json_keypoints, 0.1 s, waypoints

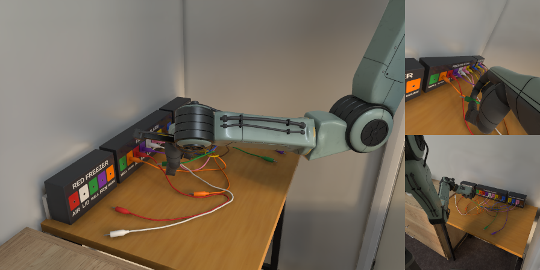R 564 177 66, 33 -11 -94, 40 -88 24, 0, tips 22 43 128, 26 66 131, 8 54 76, -13 51 67. Camera 131 798 494, 44 -80 -41, -88 -48 0
{"arm": {"points": [524.8, 189.9, 179.1, 559.9, 185.6, 64.0, 568.0, 168.0, 68.8], "thumb": [22.0, 42.6, 128.4], "index": [25.9, 66.1, 130.7], "middle": [8.3, 53.9, 75.7], "ring": [-13.5, 51.3, 67.5]}}

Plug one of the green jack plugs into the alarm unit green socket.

{"arm": {"points": [548.4, 206.0, 183.0, 585.9, 194.3, 69.2, 590.5, 175.5, 74.3], "thumb": [23.9, 52.8, 123.3], "index": [26.9, 56.7, 125.4], "middle": [8.3, 53.9, 75.8], "ring": [-13.4, 50.8, 67.5]}}
